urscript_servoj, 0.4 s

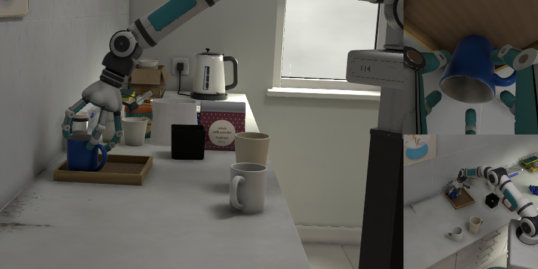R joints 46 69 58 16 32 -92, 630 -545 98, 36 -17 -92, 79 58 20, 94, tips 0 -55 146, 52 -17 146, 32 44 147, -32 44 146, -52 -17 146. Torso joints 781. Camera 1503 757 429, -69 -70 -20, -72 69 4
servoj([0.8089, 1.2002, 1.0066, 0.2716, 0.5607, -1.6103])
rq_move(104)
set_thumb([0.000, -0.055, 0.146])
set_index([0.052, -0.017, 0.146])
set_middle([0.032, 0.044, 0.147])
set_ring([-0.032, 0.044, 0.146])
set_little([-0.052, -0.017, 0.146])
set_torso([0.781])

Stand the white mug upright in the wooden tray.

servoj([0.7680, 0.9281, 1.4024, 0.3541, 0.4821, -1.5918])
rq_move(88)
set_thumb([0.000, -0.059, 0.146])
set_index([0.057, -0.019, 0.147])
set_middle([0.035, 0.048, 0.147])
set_ring([-0.035, 0.048, 0.146])
set_little([-0.056, -0.019, 0.146])
